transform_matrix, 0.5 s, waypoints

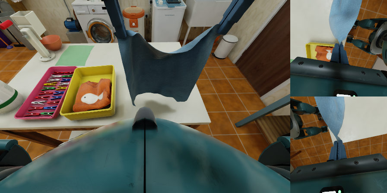R 384 -187 1238, 0 19 -98, 100 2 0, 2. L 377 56 1233, -1 -17 -98, -100 -1 1, 2. Base. Head 0 55. Camera 101 0 1355, 57 0 -82, 0 -100 0
right matrix: -0.017 1.000 0.000 0.384 0.982 0.017 0.188 -0.187 0.188 0.004 -0.982 1.238; gripper: 0.002
left matrix: 0.015 -1.000 -0.009 0.377 -0.985 -0.013 -0.172 0.056 0.172 0.012 -0.985 1.233; gripper: 0.002
base: 0.000 0.000 0.000
head: -0.002 0.960

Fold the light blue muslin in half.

right matrix: -0.018 1.000 0.000 0.384 0.982 0.017 0.188 -0.187 0.188 0.004 -0.982 1.239; gripper: 0.000
left matrix: 0.015 -1.000 -0.009 0.377 -0.985 -0.013 -0.173 0.056 0.172 0.011 -0.985 1.234; gripper: 0.000
head: -0.003 0.959
